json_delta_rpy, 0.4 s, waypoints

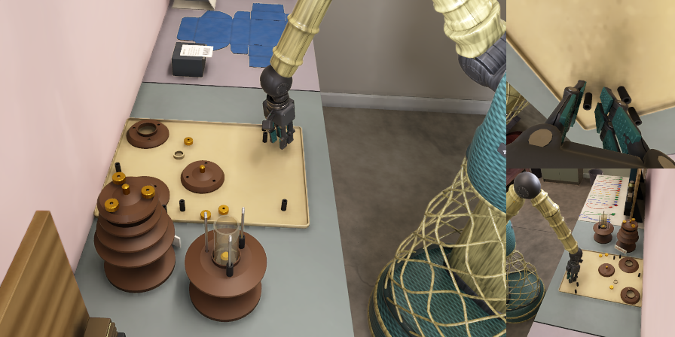R 528 -484 845, -21 -6 -98, 25 -97 0, 28. Base. Camera 1189 420 1765, -39 -62 -69, -87 49 5

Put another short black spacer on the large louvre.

{"arm": {"position": {"x": -0.7, "y": 0.4, "z": -7.3}, "rotation": {"roll": 0.0, "pitch": -0.1, "yaw": 0.0}, "grip": 0.17}}
